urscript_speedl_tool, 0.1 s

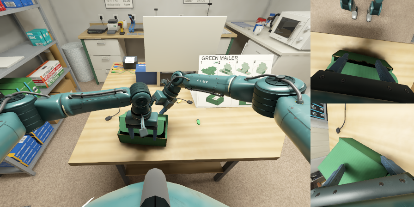R -10 466 436, -55 83 -11, 72 53 45, 106. L -48 459 299, -1 100 -5, -100 0 8, 80. Base. Head 0 43. Camera 562, 0 68 73, 100 0 0

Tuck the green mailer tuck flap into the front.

speedl(in_tool([0.000, 0.000, 0.000, 0.00, 0.00, 0.00]), a=5) # right
rq_move(10) # right
speedl(in_tool([-0.082, 0.002, 0.041, 0.06, -0.20, -0.05]), a=5) # left
rq_move(69) # left
set_base([0.000, 0.000, 0.00])
set_head([0.00, 0.00])
